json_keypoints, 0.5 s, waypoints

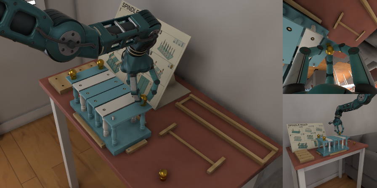R 492 303 166, 14 -24 -96, 52 -81 28, 22, tips 0 -19 152, 17 10 152, -17 10 152. Base. Camera 371 -430 763, 12 78 -62, 99 -15 1
{"arm": {"points": [474.9, 332.0, 281.3, 481.2, 319.6, 160.3, 503.0, 285.8, 172.1], "thumb": [0.0, -18.9, 152.1], "index": [16.8, 9.7, 151.8], "middle": [-16.9, 9.7, 152.4]}, "base": [0.0, 0.0, 0.000]}

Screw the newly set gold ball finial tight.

{"arm": {"points": [512.1, 329.7, 280.9, 500.3, 312.1, 162.0, 486.2, 290.2, 169.7], "thumb": [0.0, -8.2, 147.1], "index": [4.8, 2.7, 145.7], "middle": [-3.1, 1.9, 145.4]}}
